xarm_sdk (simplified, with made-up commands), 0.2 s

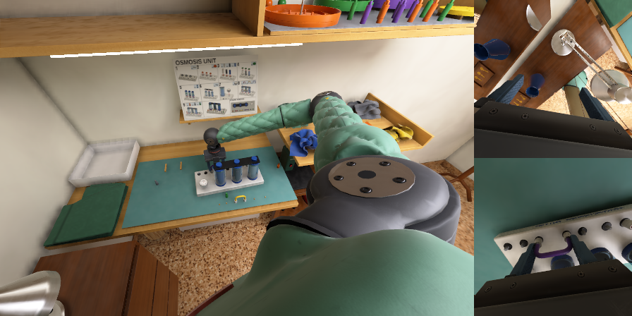R 672 -414 75, -8 4 -100, -48 -88 0, 67. L 472 495 512, 0 0 -100, 0 -100 0, 110. Base. Head -43 46. Camera 118 -53 840, 50 -47 -72, -68 -73 0
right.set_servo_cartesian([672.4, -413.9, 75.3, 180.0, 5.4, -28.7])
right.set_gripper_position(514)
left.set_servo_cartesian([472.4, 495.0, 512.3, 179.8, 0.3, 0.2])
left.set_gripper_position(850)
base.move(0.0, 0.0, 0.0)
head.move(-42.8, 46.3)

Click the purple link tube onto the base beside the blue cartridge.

right.set_servo_cartesian([672.4, -414.4, 76.3, 180.0, 5.4, -28.7])
right.set_gripper_position(468)
left.set_servo_cartesian([471.8, 494.7, 513.2, 179.8, 0.2, 0.2])
head.move(-42.7, 46.3)
